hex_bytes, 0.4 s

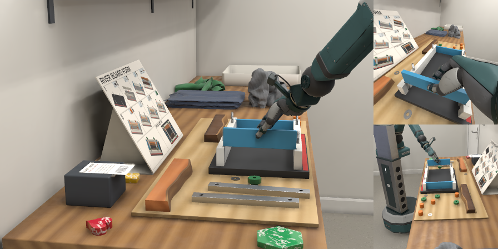R 189 341 1357, -59 80 12, 20 0 98, 7, tips 16 34 124, 21 55 126, 5 56 125. Base. Camera 462, 0 23 97, 100 1 0

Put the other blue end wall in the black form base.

7EA802820800800800FFF800800800800800800800800800800800800
